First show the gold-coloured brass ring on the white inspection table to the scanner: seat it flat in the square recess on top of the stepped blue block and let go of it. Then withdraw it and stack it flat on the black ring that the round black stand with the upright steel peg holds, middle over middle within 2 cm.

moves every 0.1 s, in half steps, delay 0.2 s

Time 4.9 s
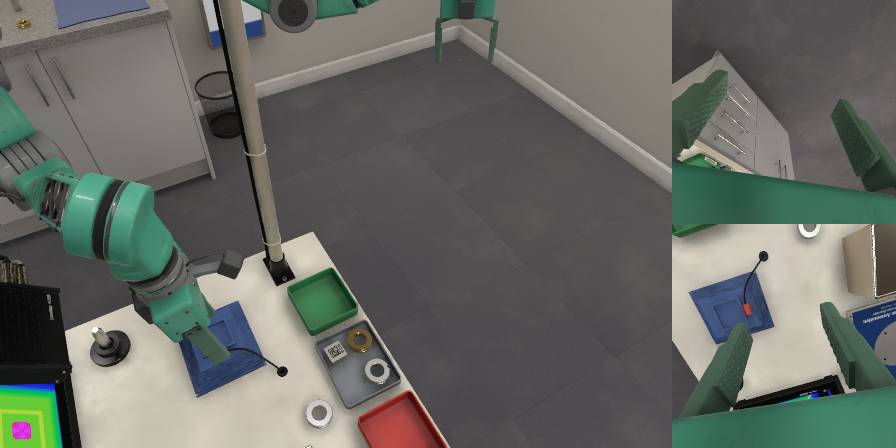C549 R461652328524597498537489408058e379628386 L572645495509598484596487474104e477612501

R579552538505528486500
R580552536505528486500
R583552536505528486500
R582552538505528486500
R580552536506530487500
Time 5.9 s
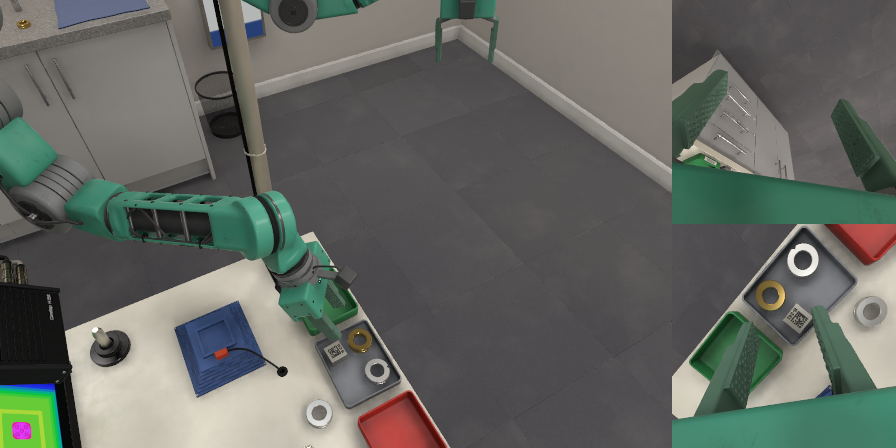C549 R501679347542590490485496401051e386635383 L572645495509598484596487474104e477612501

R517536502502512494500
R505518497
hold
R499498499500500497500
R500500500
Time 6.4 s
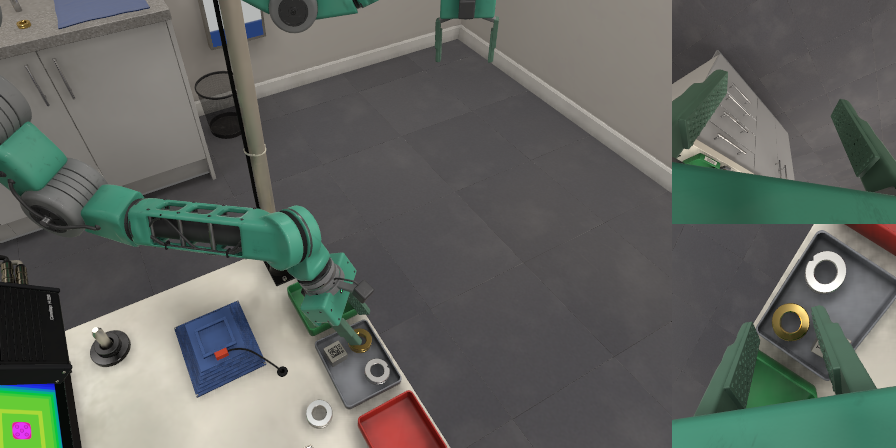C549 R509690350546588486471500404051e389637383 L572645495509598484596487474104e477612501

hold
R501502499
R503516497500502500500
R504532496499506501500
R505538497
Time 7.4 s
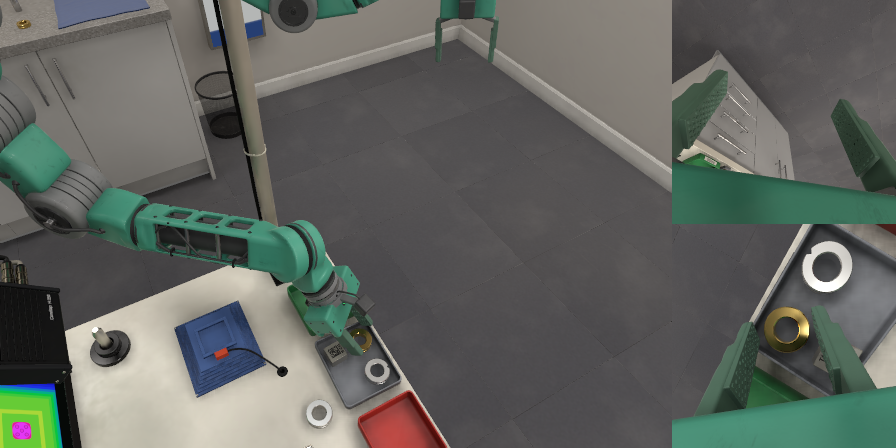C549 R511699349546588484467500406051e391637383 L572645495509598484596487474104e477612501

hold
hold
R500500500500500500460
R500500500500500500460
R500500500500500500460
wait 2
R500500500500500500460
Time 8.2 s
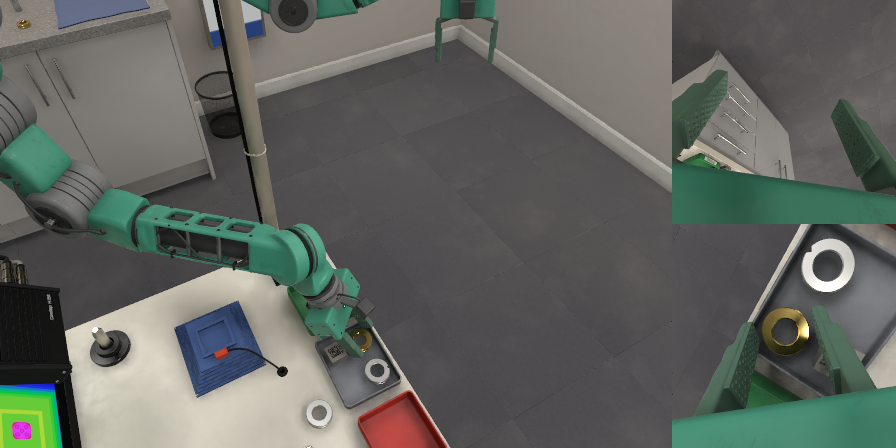C549 R511700349546587484467500406046e391637383 L572645495509598484596487474104e477612501

R500500500500500500490
R500500500500500500490
R500500500500500500490
hold
R500492500
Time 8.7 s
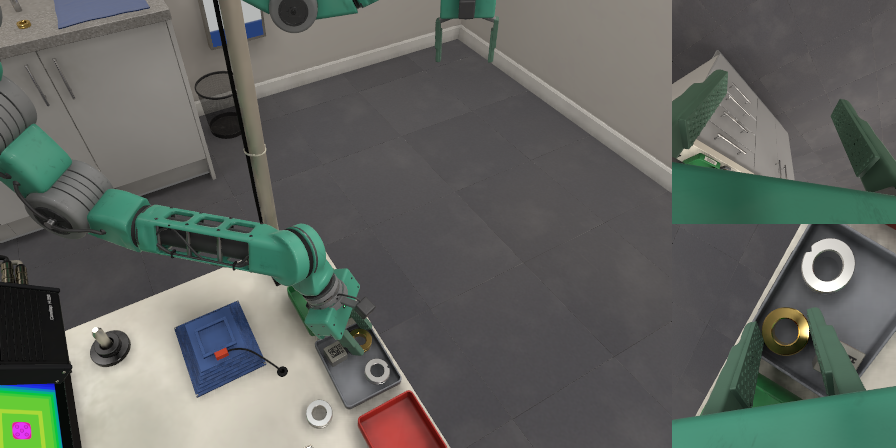C549 R511700349546587484467500406043e391637383 L572645495509598484596487474104e477612501

R500478500
R499456499500504500500
R494434498500512500500
R473426497500520500500
R442436499500524500500
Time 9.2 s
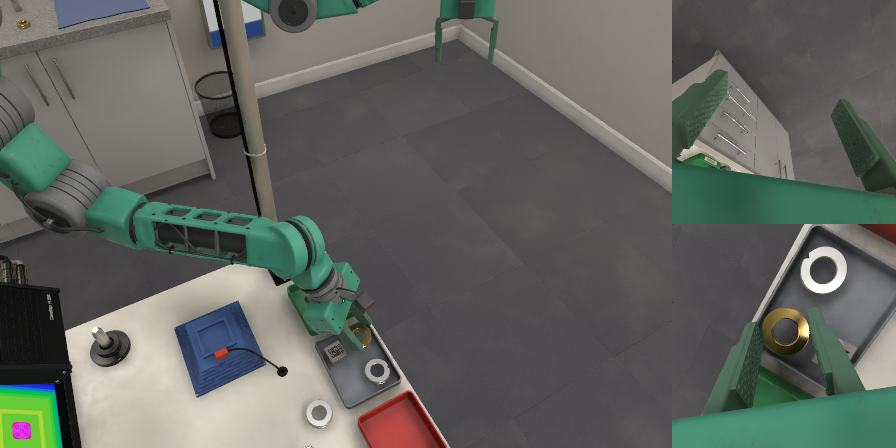C549 R510692348545587482464500407043e390637383 L572645495509598484596487474104e477612501

R415458499499526501500
R401478497499528501500
R396492496500528500500
R394496496500528500500
R392498498501528501500
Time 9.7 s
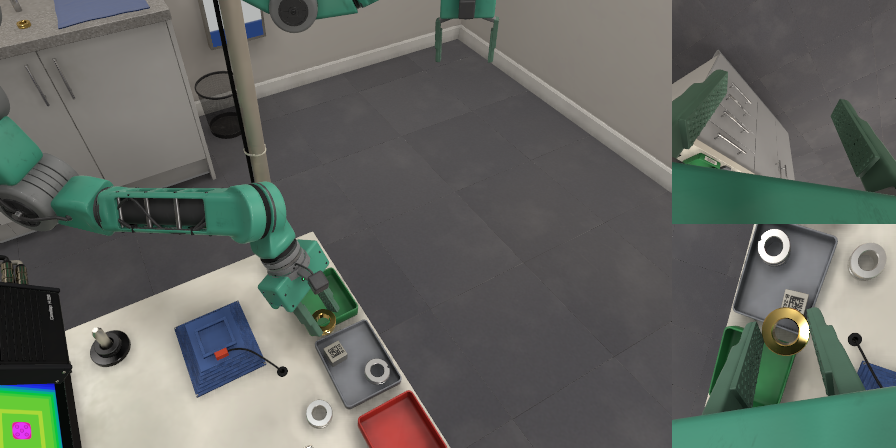C549 R489681348540587472443500418043e372636387 L572644495509598484596487474104e477612501

R394500499501528501500
R395502498499528501500
R394504499499528501500
R397506499500528500500
R405510498500526500500
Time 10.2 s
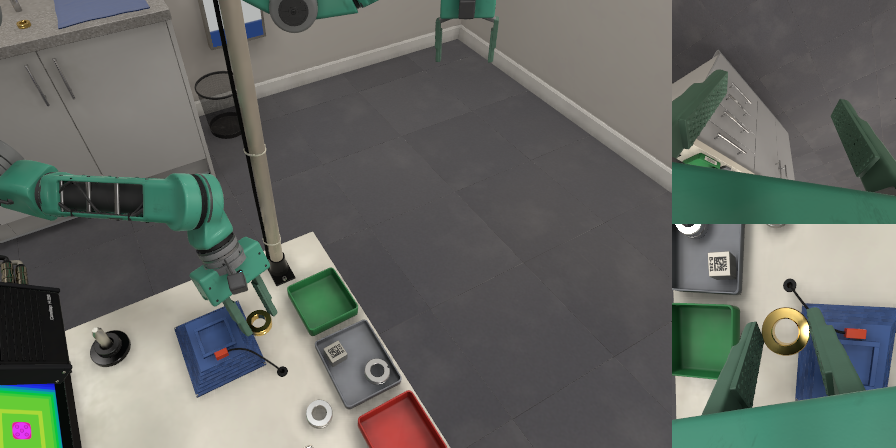C549 R464681347532588464426500433043e353631392 L572645495509598484596487474104e477612501

R426518499499520501500
R457524500499514501500
R482522500500508500500
R496510499500504500500
hold
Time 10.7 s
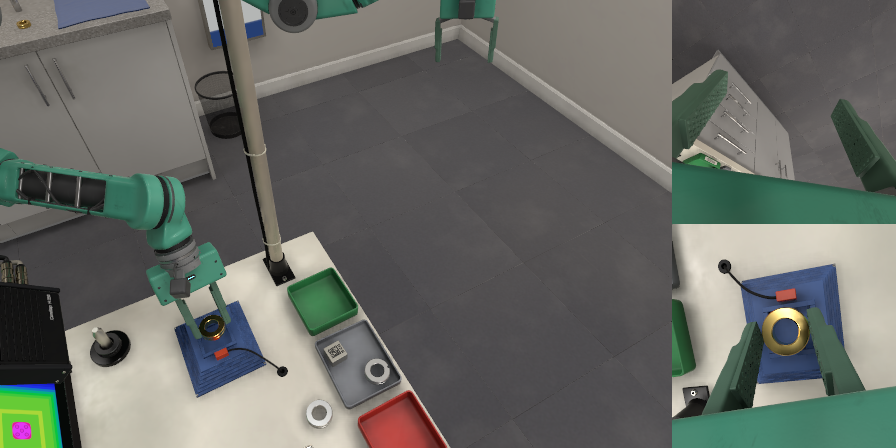C549 R445686347525588459415500448043e338624396 L572645495509598484596487474104e477612501

R500500500
hold
R500506500
R500516500
R499522501
R499522501
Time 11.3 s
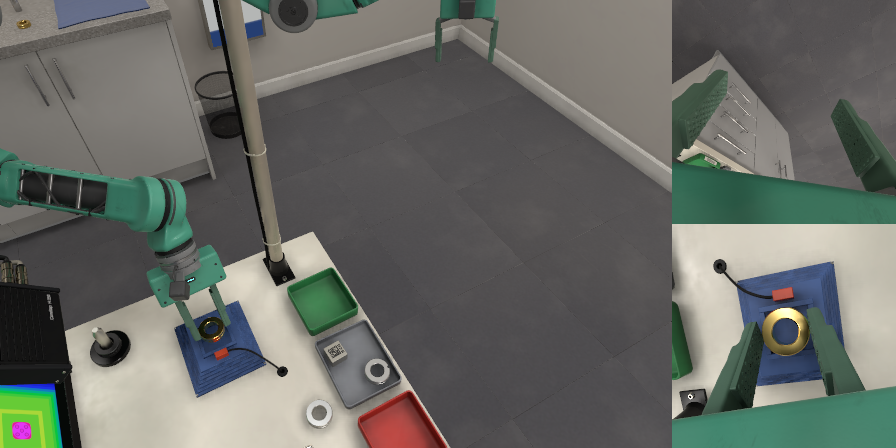C549 R444687347525588458414500449043e338624396 L572645495509598484596487474104e477612501

R501516501
R503512500
R500510500
hold
hold
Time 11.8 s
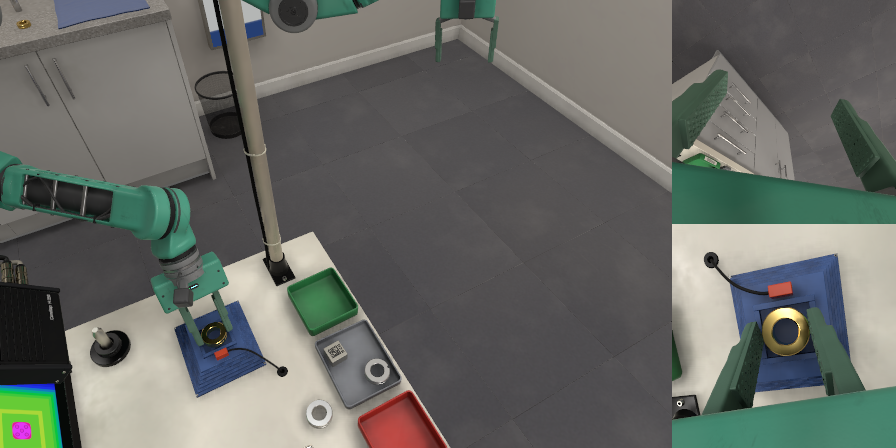C549 R445692347525588458414500449043e338625396 L572645495509598484596487474104e477612501

hold
R500500500500500500515
R500500500500500500511
hold
hold
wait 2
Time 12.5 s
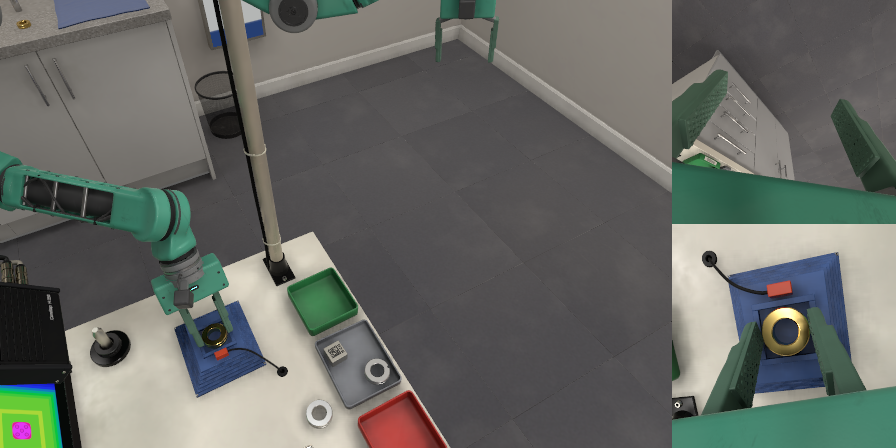C549 R444692347525588458414500449050e338625396 L572645495509598484596487474104e477612501

R500498500499500499500
R497488503490500494500
R494478510478500489500
R491470513471500485500e451484443 Le500498500
R492466512468500482500e456484426
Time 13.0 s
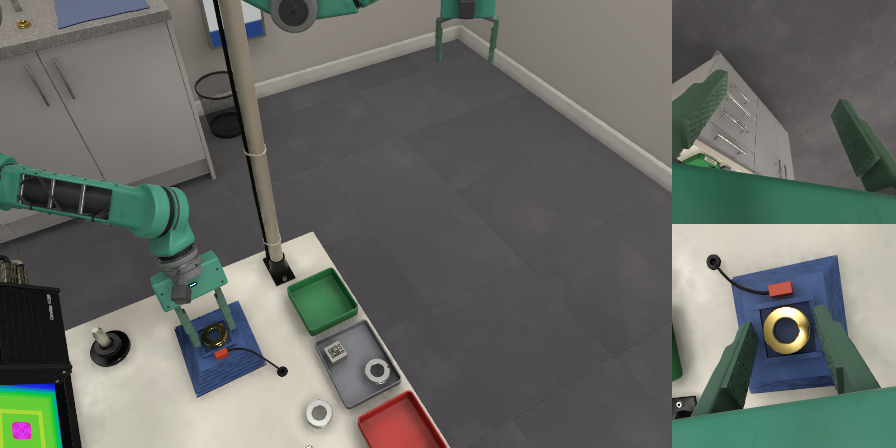C549 R444690348528583452414500449054e333622393 L573644495509598484596487474104e477612501

R495464512466500481500e473484419
R494464513466500481500e489484410
R494464513469500481500e501494412 Le500498500
R494468513474500485500e512500423
R496480507484500491500e511504454
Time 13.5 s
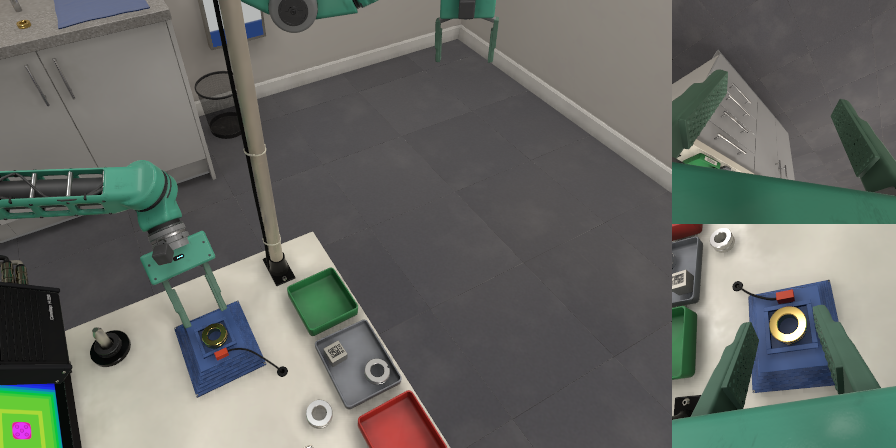C549 R442682351540562432414500449054e327619375 L572644495509598484596487474104e477612501

R499494501
hold
hold
R505516491
R512534481
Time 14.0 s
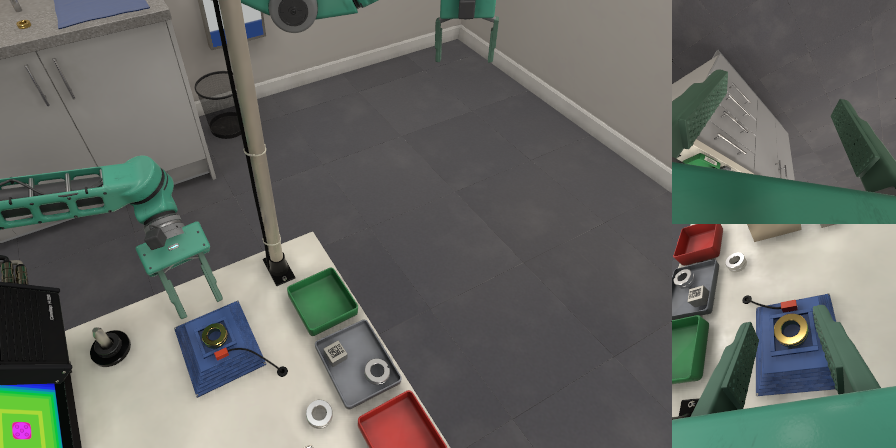C549 R441678352543553427414500449054e329619365 L572644495509598484596487474104e477612501

R515548474
R517552472
R514542478
R509526487
R502512494
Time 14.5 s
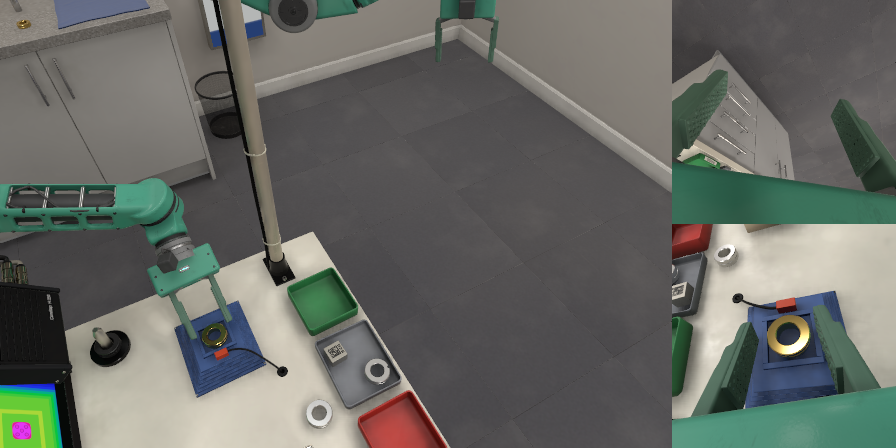C549 R444688347543553427414500449054e330623374 L572645495509598484596487474104e477612501

hold
R500502500
hold
R500500500500500500460
R500500500500500500460
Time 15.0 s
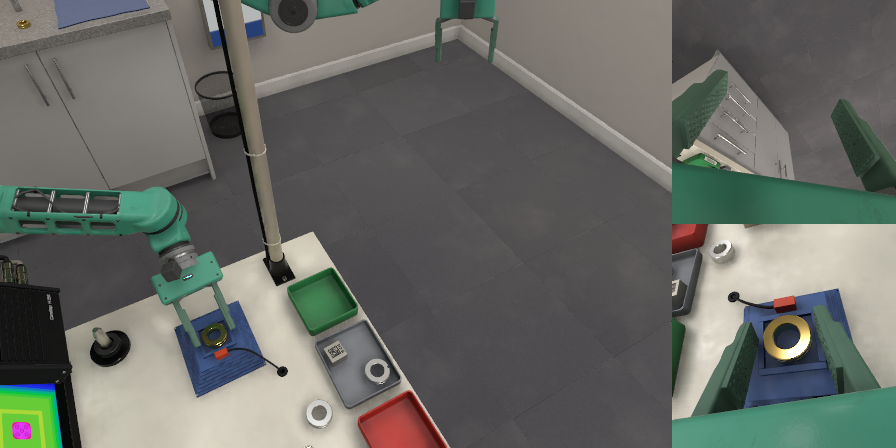C549 R445691345543553427414500449054e331624377 L572645495509598484596487474104e477612501

R500500500500500500460
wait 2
R500500500500500500460
R500500500500500500490
R500500500500500500490
R500500500500500500490
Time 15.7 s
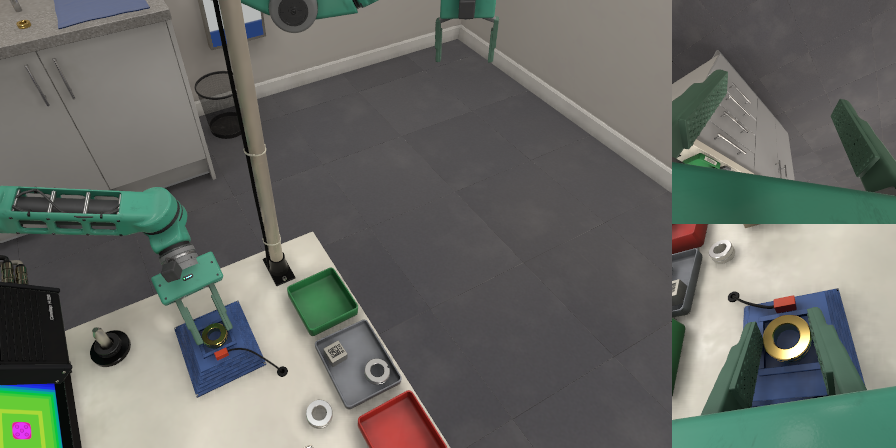C549 R445691345543553427414500449043e331624377 L572645495509598484596487474104e477612501

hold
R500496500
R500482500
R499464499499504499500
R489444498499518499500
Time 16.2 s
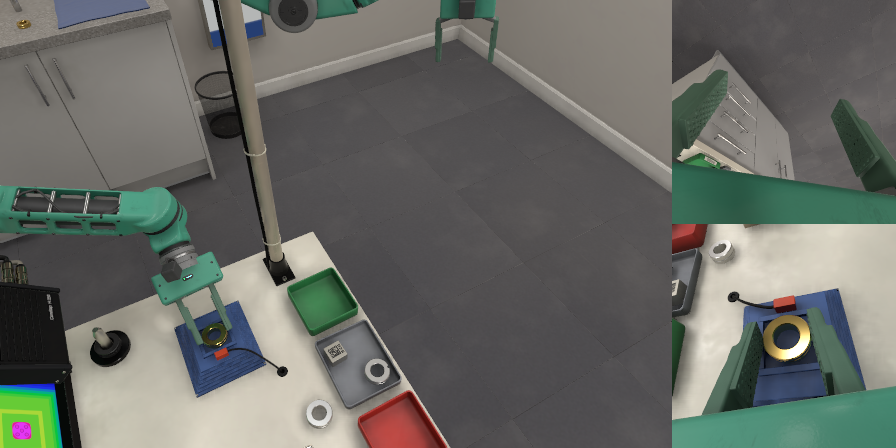C549 R445691345543553427414500449043e331624377 L572645495509598484596487474104e477612501

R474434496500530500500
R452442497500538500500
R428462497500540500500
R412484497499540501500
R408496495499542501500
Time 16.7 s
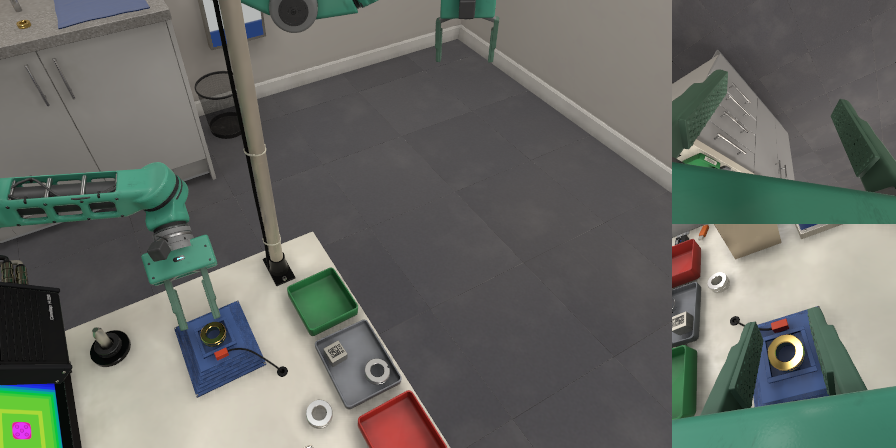C549 R438676345527553419405501469044e331622371 L573644495509598484596487474104e477612501

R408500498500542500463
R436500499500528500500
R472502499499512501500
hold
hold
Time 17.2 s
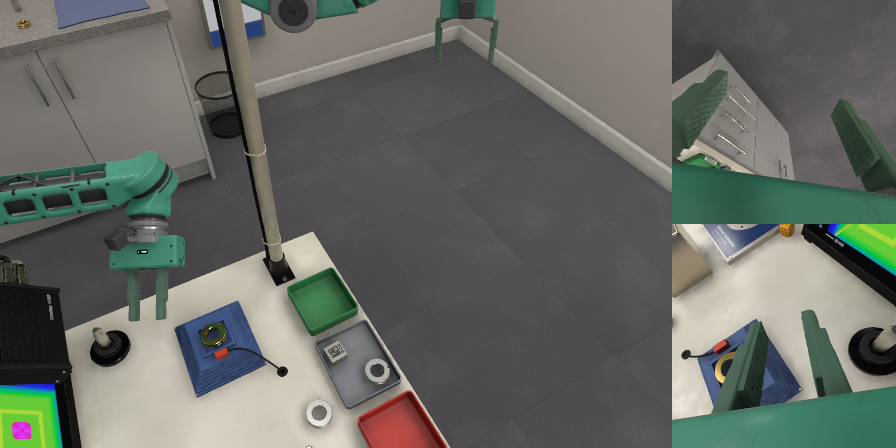C549 R418675344502553415400501498031e330620367 L572645495509598484596487474104e477612501

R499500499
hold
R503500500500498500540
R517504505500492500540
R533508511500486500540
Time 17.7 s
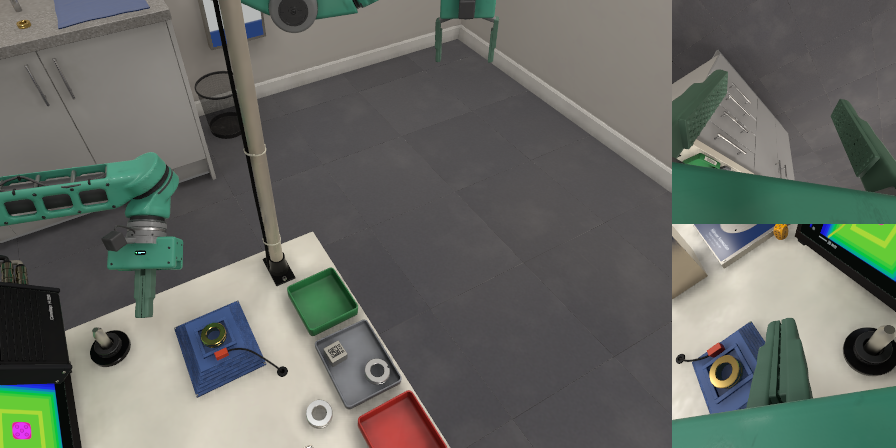C549 R418675344501552415400500498000e330620368 L572645495509598484596487474104e477612501

R553512515500476500540
R566514519500468500540
R572516521500466500540
R571516523500468500540
R561512519501472499536
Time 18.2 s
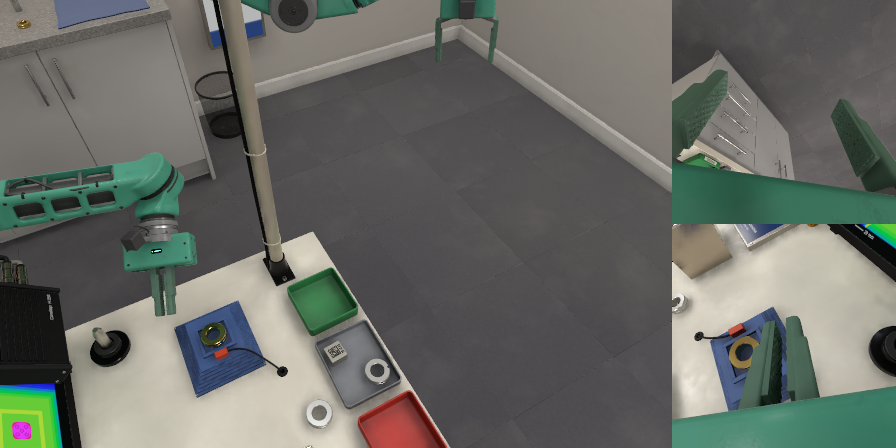C549 R428678347515552416402500482012e333622367 L572645495509598484596487474104e477612501

R545508513501478499500
R522506506500488500500
R507502504
hold
hold
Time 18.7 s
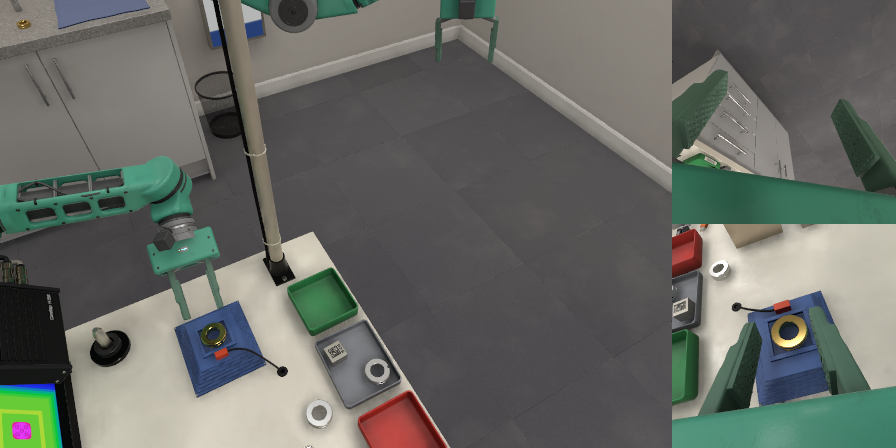C549 R441681351533552421408500462051e335625368 L572645495509598484596487474104e477612501

hold
hold
R502510491
R506522484
R507532480
R509536478
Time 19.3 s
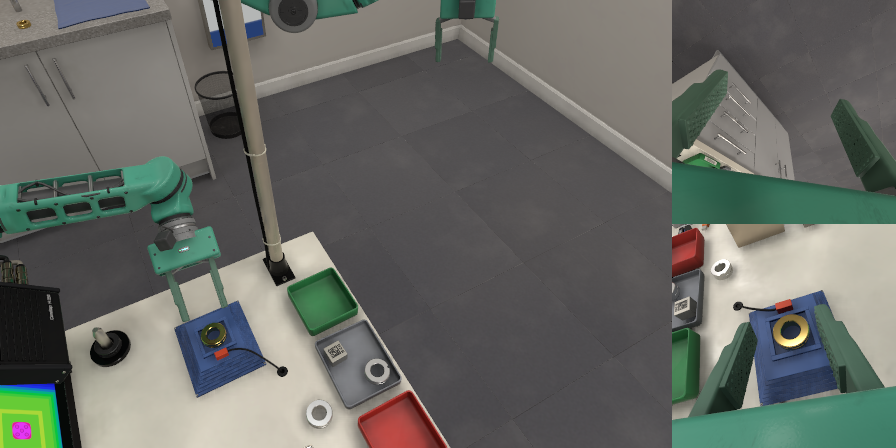C549 R442681351533552421408500461056e335625368 L572645495509598484596487474104e477612501

R507532483
R505524488
R504516493
R500512494
R501506499
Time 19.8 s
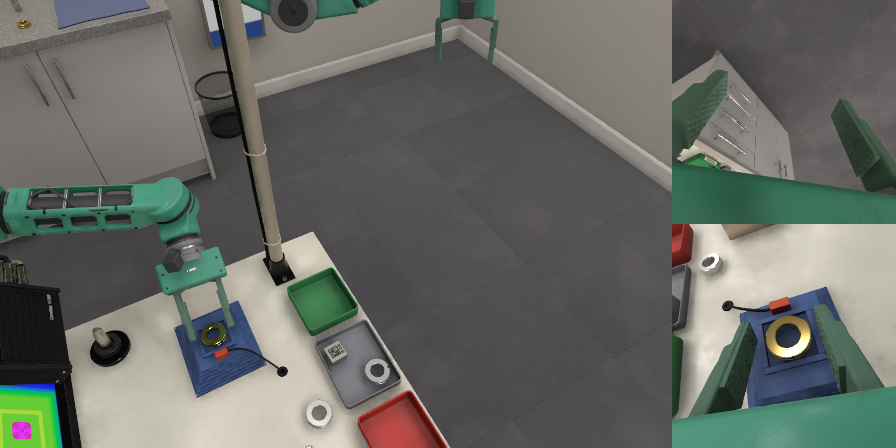C549 R444689346533552421408500461056e336627374 L572645495509598484596487474104e477612501

hold
hold
hold
R500500500500498500460
R500500500500498500460
R500500500500500500460
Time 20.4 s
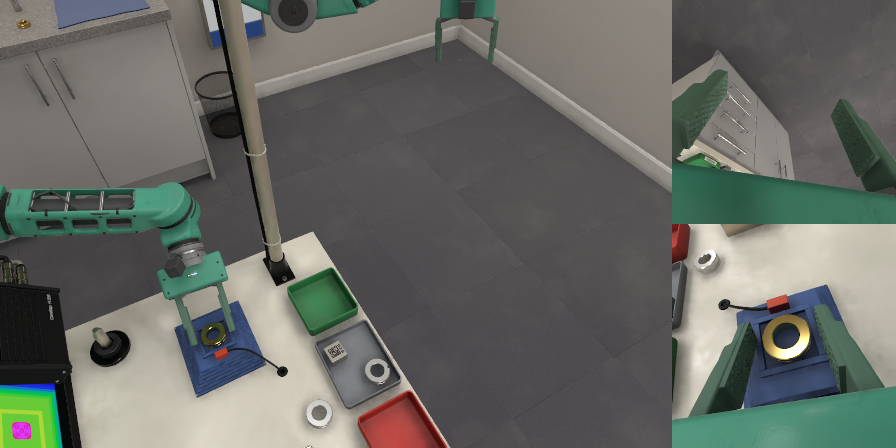C549 R444691345533552421408500461056e336627375 L572645495509598484596487474104e477612501

hold
R500500500500500500460
R500500500500500500460
R500500500500500500490
R500500500500500500490
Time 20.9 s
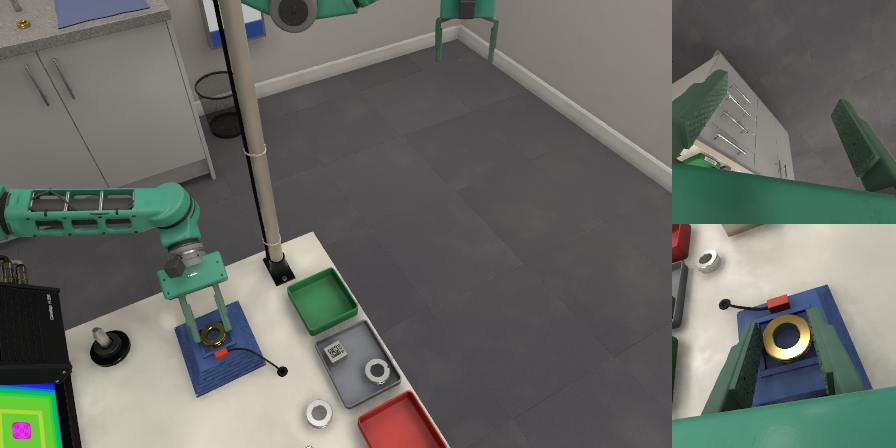C549 R444691345534552421408500461043e336627375 L572645495509598484596487474104e477612501

R500500500500500500490
hold
R500492500
R500478500
R496458499500508500500
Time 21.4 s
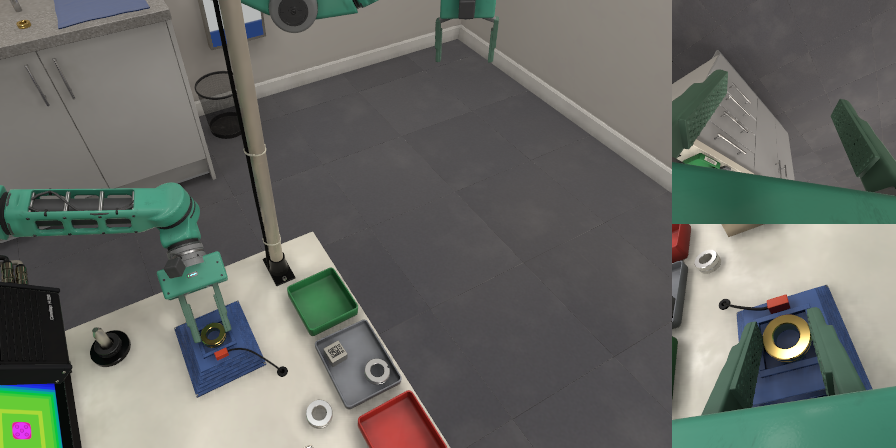C549 R444691345533552421408500461043e336627375 L572645495509598484596487474104e477612501

R487440497500520500500
R469436496500530500500
R442448496500534500500
R419468498500536500500
R408486495500536500500
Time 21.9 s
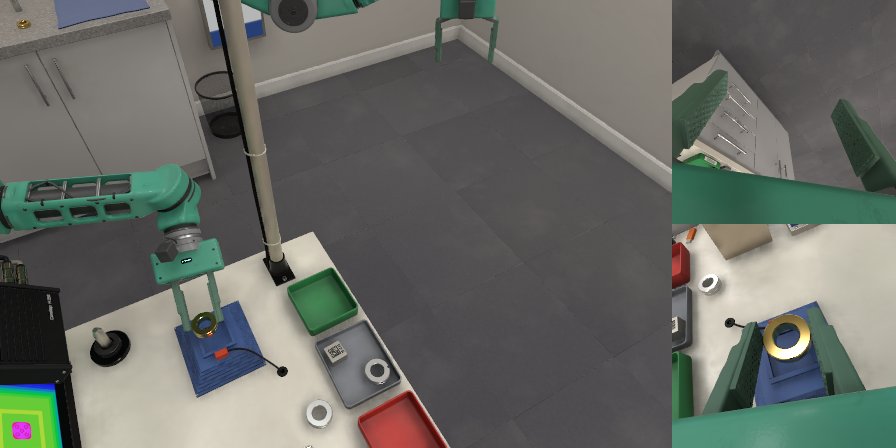C549 R441679345524552418404500472043e336627374 L573644495509598484596487474104e477612501

R406498497499536501500
R405502498499536501500
R406500500499536501500
R405500498500536500500
R405502498500536500500e473486497 Le500498500
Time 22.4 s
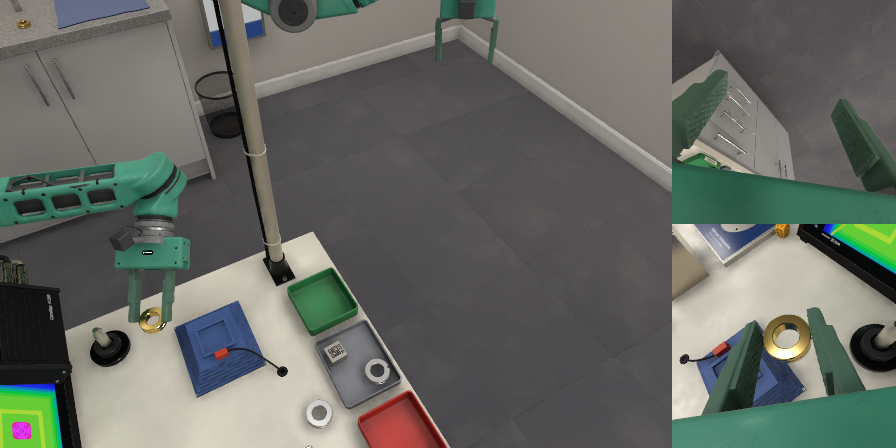C549 R418675344497553415400500503043e332622369 L572645495509598484596487474104e477612501

R406504500499536501500e473488503
R424510502499530501500e481490510
R449516500499522501500e490494515
R473516500500514500500e498500514
R490508502500506500500e500502508
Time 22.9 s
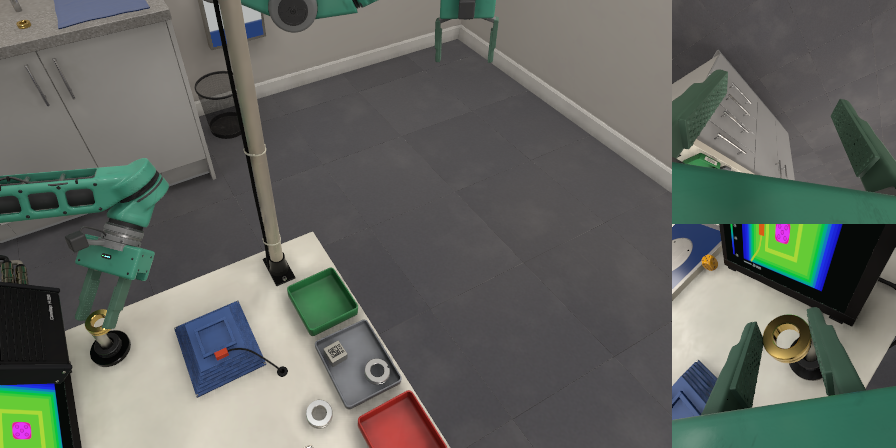C549 R394676344472553420406500533043e325617369 L572645495509598484596487474104e477611501

Re501500501
hold
hold
R500512497
R500524497
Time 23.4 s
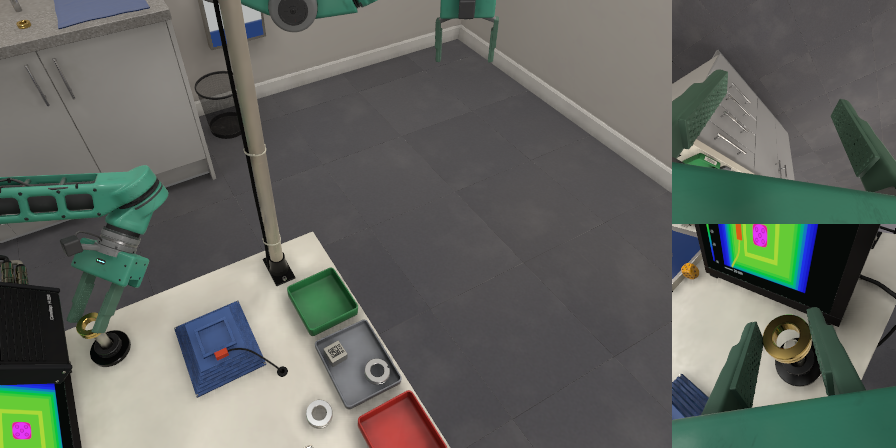C549 R391678344467552422408500539043e325617370 L572644495509598484596487474104e477611501

R500536500
R501542501
R500548500
R500546500
R500536500
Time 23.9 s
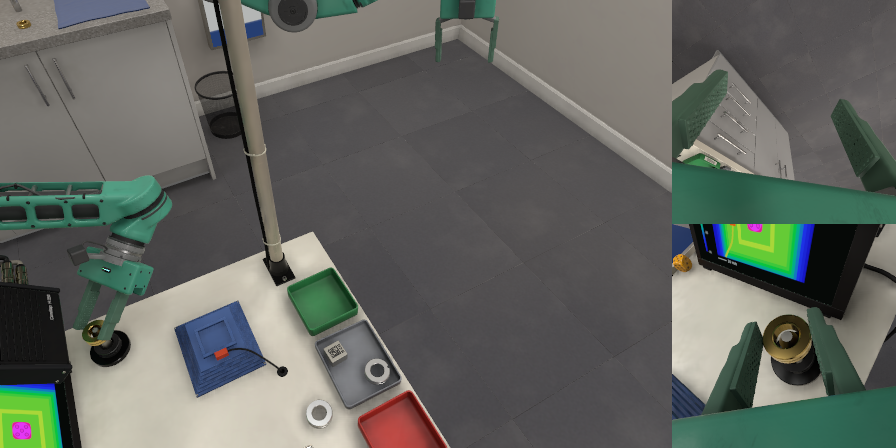C549 R391686344467552421408500539043e326620371 L572645495509598484596487474104e477611501

R500522500
R500510500
hold
hold
R500500500500500500517
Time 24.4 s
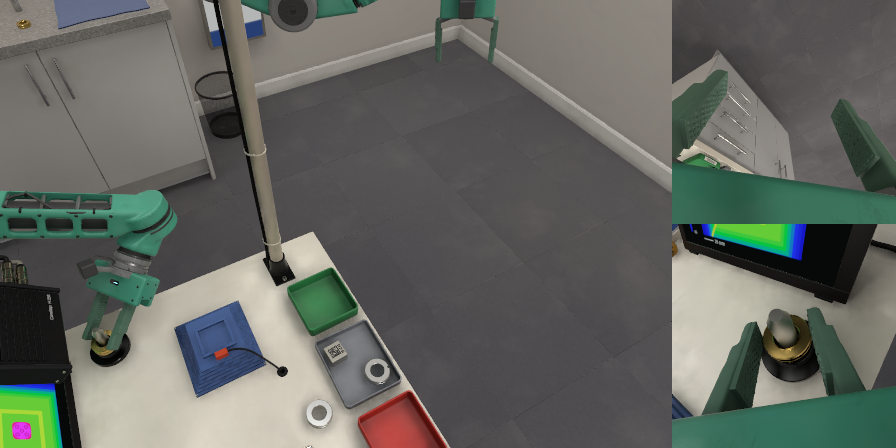C549 R391694344467552422408500539043e328622372 L572645495509598484596487474104e477611501

hold
hold
hold
hold
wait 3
R499498501
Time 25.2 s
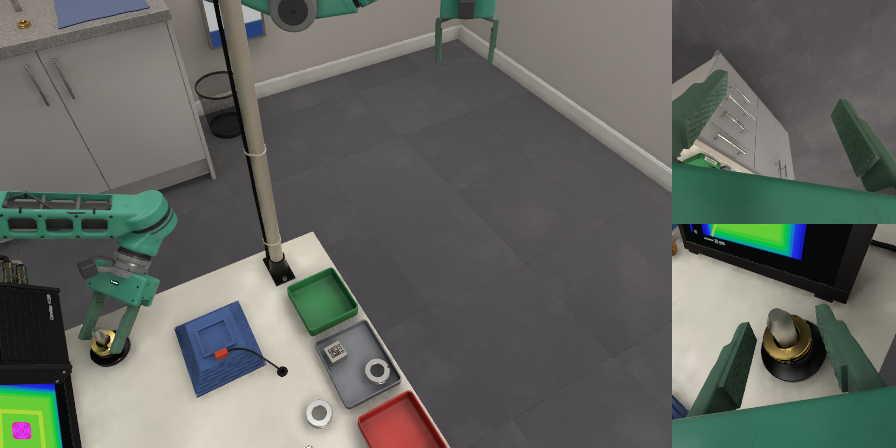C549 R391694344467552422408500539060e328622372 L572645495509598484596487474104e477611501

R502488504
R505474507
R505454512
R507436517501500499500
R515426519510500495500
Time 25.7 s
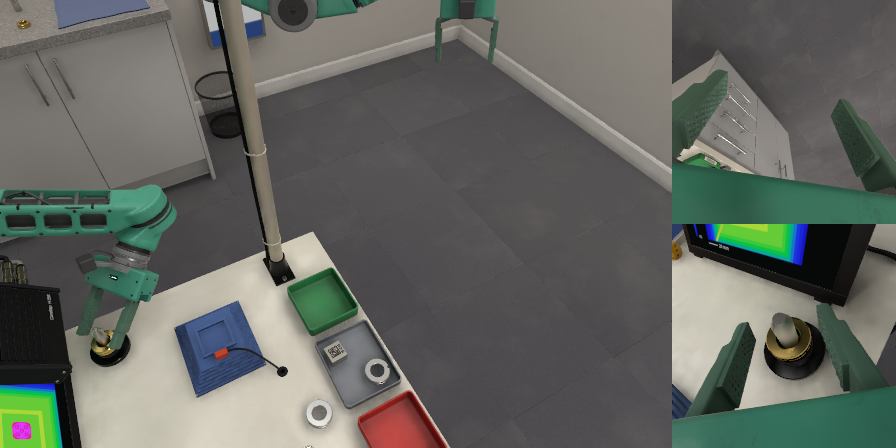C549 R392688346467552422408500539060e328621369 L572645495509598484596487474104e477611501

R524424518519502493500
R529430515521502492500
R533440511518500492500
R527454505514500494500
R519468503510500495500
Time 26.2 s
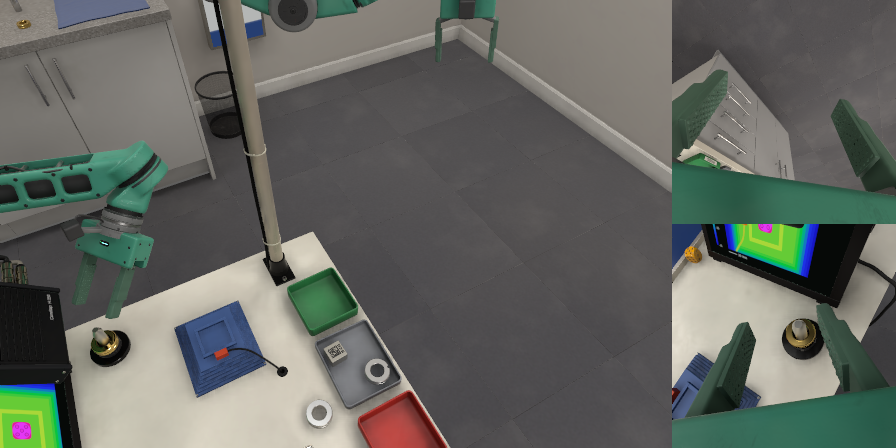C549 R397671350470564429408500539060e325617370 L572645495509598484596487474104e477611501

R510484501
hold
hold
hold
hold
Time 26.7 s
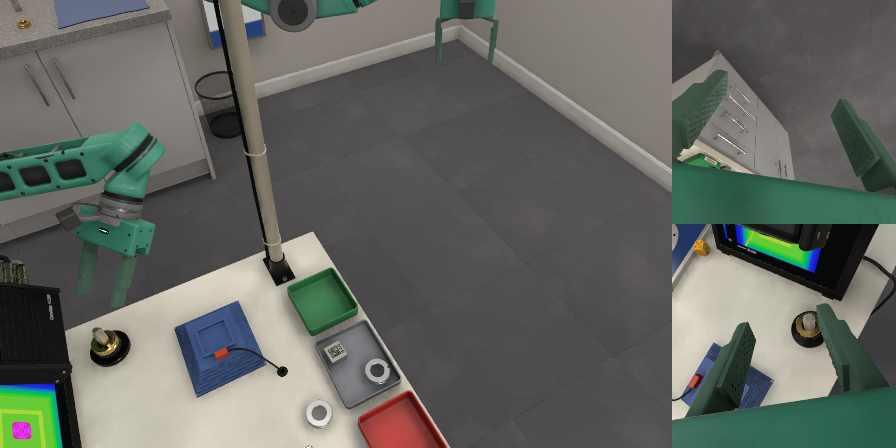C549 R401665350472569433408500539060e326617375 L572645495509598484596487474104e477611501

hold
hold
hold
hold
hold
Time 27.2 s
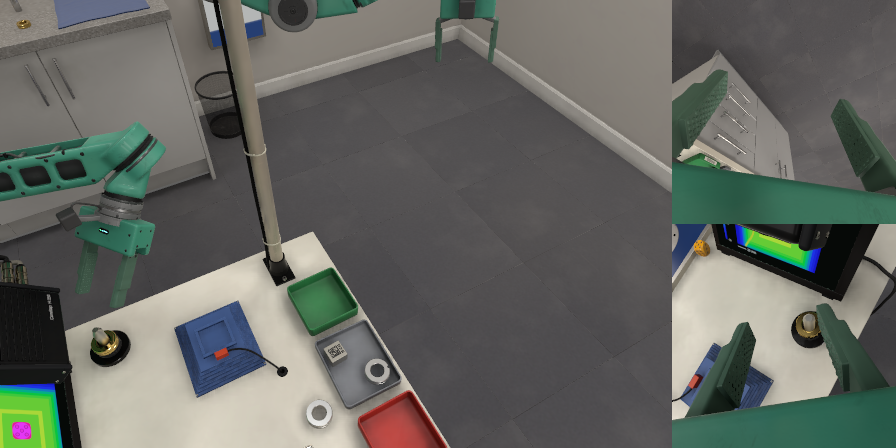C549 R401665350472569433408500539060e326617374 L572645495509598484596487474104e477611501

hold
hold
hold
hold
hold
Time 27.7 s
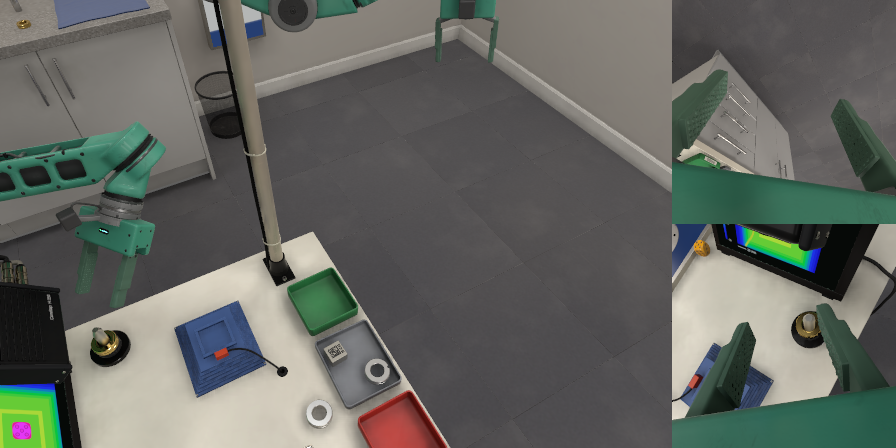C549 R401665350472569433408500539060e326617374 L572645495509598484596487474104e477611501

done
